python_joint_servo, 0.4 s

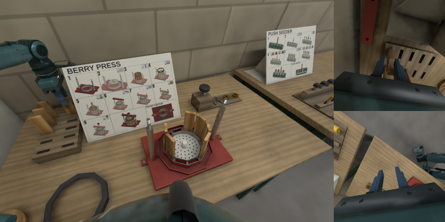R joints 125 67 -110 74 -80 106 -65, 456 -493 284, 0 0 -100, -95 31 0, 33. L joints 101 54 -113 58 104 -82 -64, 543 478 120, 0 -1 -100, -91 -42 0, 27. Torso joints 359. Base. Head 5 43. Camera 112 7 493, 73 6 -68, 8 -100 0
right.servo_j([2.182, 1.168, -1.920, 1.300, -1.401, 1.844, -1.141])
right.gripper.move(0.033)
left.servo_j([1.770, 0.944, -1.974, 1.017, 1.807, -1.429, -1.111])
left.gripper.move(0.027)
torso.move(0.359)
base.move(0.000, 0.000, 0.000)
head.move(0.080, 0.751)

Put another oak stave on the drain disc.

left.servo_j([1.771, 0.946, -1.973, 1.019, 1.805, -1.428, -1.110])
left.gripper.move(0.000)
